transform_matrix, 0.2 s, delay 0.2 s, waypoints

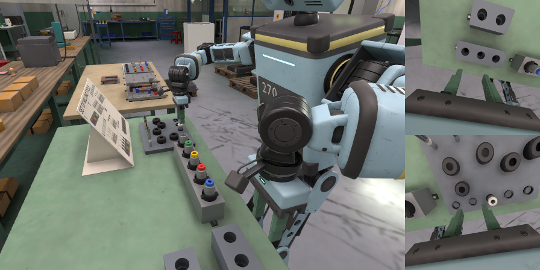R 364 -327 948, 0 1 -100, 0 -100 -1, 43. L 378 401 1058, 0 0 -100, -1 -100 0, 46. Base. Camera 592 655 1413, -28 -83 -48, -95 32 1
right matrix: 1.000 -0.003 -0.003 0.364 -0.003 -1.000 0.008 -0.327 -0.003 -0.008 -1.000 0.948; gripper: 0.043
left matrix: 1.000 -0.011 -0.001 0.378 -0.011 -1.000 0.000 0.401 -0.001 0.000 -1.000 1.058; gripper: 0.046
base: 0.000 0.000 0.000

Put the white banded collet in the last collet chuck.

right matrix: 1.000 -0.009 0.002 0.364 -0.009 -1.000 -0.003 -0.366 0.002 0.003 -1.000 0.932
left matrix: 1.000 0.000 0.001 0.378 0.000 -1.000 0.000 0.401 0.001 0.000 -1.000 1.058
